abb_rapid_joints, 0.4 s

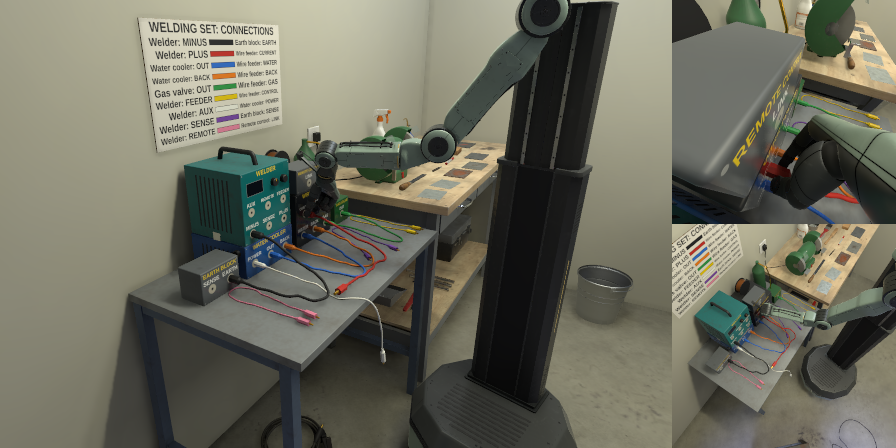R joints 62 28 60 -26 -77 120, 307 -613 927, 35 -32 -88, -94 -19 -30, 6, tips 21 39 148, 21 74 150, 8 54 76, -13 52 67. Torso joints 837. Base. Camera 1358 482 1480, -68 -63 -37, -68 73 0
MoveAbsJ [62.3,28.0,59.6,-25.9,-76.6,120.3], vmax, fine, tool0;
g_MoveTo 5.6;
Set_thumb [20.8,39.0,148.1];
Set_index [21.0,73.5,149.8];
Set_middle [8.4,53.9,75.5];
Set_ring [-13.4,51.7,66.9];
Set_torso [836.8];
Set_base [0.0,0.0,0.0];

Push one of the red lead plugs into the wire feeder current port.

MoveAbsJ [62.3,27.4,60.7,-25.8,-76.9,120.0], vmax, fine, tool0;
g_MoveTo 0.0;
Set_thumb [24.7,78.5,130.0];
Set_index [29.1,34.8,130.6];
Set_middle [8.3,54.2,74.9];
Set_ring [-13.5,52.3,66.2];
Set_base [-0.1,0.0,0.0];
